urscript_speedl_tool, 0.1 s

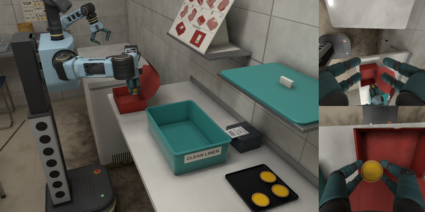R -153 639 1339, -1 100 -1, -32 1 95, 36, tips 19 -26 131, 19 26 131, -19 28 131, -19 -28 131. L -366 471 1705, 34 94 -2, 88 -31 36, 41, tips 19 28 113, 19 -29 113, -19 -29 113, -19 28 113. Base. Camera 1602, -1 48 87, 100 1 0

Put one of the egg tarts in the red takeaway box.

speedl(in_tool([-0.020, 0.036, 0.019, 0.00, 0.00, 0.00]), a=5) # right
rq_move(207) # right
set_thumb([0.000, 0.000, 0.000]) # right
set_index([0.000, 0.000, 0.000]) # right
set_middle([0.000, 0.000, 0.000]) # right
set_ring([0.000, 0.000, 0.000]) # right
speedl(in_tool([0.000, 0.000, 0.000, 0.00, 0.00, 0.00]), a=5) # left
rq_move(162) # left
set_thumb([0.000, 0.000, 0.000]) # left
set_index([0.000, 0.000, 0.000]) # left
set_middle([0.000, 0.000, 0.000]) # left
set_ring([0.000, 0.000, 0.000]) # left
set_base([0.000, 0.000, 0.00])
